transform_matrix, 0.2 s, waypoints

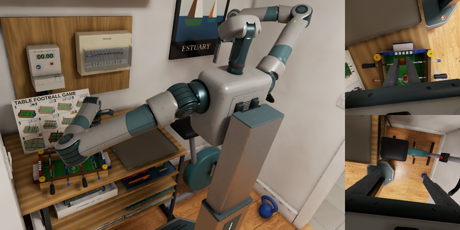R 461 -387 1377, 0 0 -100, 0 -100 0, 128. L 466 408 981, -1 -11 -99, -99 12 0, 20. Base. Camera -569 806 1903, 65 -54 -53, -57 -81 14
right matrix: 1.000 0.001 -0.002 0.461 0.001 -1.000 0.002 -0.387 -0.002 -0.002 -1.000 1.377; gripper: 0.128
left matrix: -0.122 -0.992 -0.015 0.466 -0.986 0.123 -0.112 0.408 0.113 0.001 -0.994 0.981; gripper: 0.020
base: 0.000 0.000 0.000

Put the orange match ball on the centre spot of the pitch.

right matrix: 1.000 0.001 -0.001 0.461 0.001 -1.000 0.001 -0.387 -0.001 -0.001 -1.000 1.377
left matrix: -0.157 -0.988 -0.004 0.481 -0.987 0.157 -0.042 0.492 0.042 -0.002 -0.999 0.964; gripper: 0.000
